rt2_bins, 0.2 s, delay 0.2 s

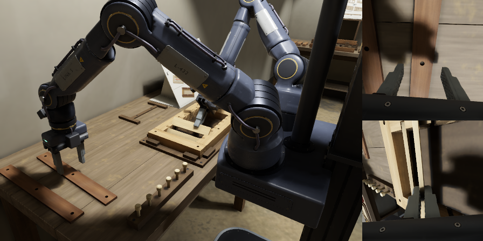R 326 -11 883, 0 71 -71, 0 -71 -71, 6. L 519 402 866, 0 0 -100, -6 -100 0, 60. Base. Camera -97 773 1338, 48 -76 -44, -84 -55 2

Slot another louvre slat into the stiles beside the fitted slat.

0 128 130 126 128 128 128 255 128 128 128 128 128 128 117 128 128 128
